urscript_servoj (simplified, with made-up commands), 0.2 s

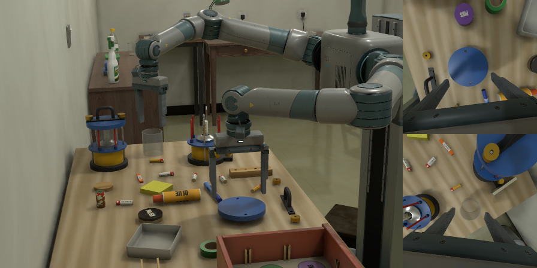R joints 108 30 -115 74 -71 79 1, 727 -241 125, 0 0 -100, 62 -78 0, 90. L joints 92 54 -94 102 91 -87 -50, 604 334 64, 0 -1 -100, 99 -15 0, 127. Torso joints 617. Base. Camera 1108 1728 688, -26 -92 -30, -96 28 -3
right: servoj([1.8831, 0.5198, -2.0102, 1.2911, -1.2346, 1.3824, 0.0113])
right: rq_move(77)
left: servoj([1.6040, 0.9352, -1.6355, 1.7783, 1.5833, -1.5225, -0.8808])
left: rq_move(1)
set_torso([0.617])
set_base([0.000, 0.000, 0.0000])

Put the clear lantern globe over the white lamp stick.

right: servoj([1.8745, 0.5188, -2.0116, 1.2907, -1.2390, 1.3754, 0.0124])
